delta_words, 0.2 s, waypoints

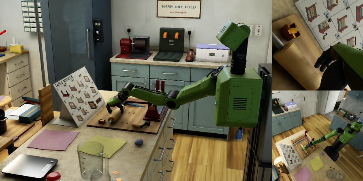R -132 838 1935, 11 91 41, -96 0 26, 57, tips 15 11 125, 24 83 126, 6 83 126, -10 40 66. Base. Camera 889, 0 34 94, 100 1 0

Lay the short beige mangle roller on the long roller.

R right 2 down 13 away 6 tipaway 0t500500500i500500500r500500499 B500500500
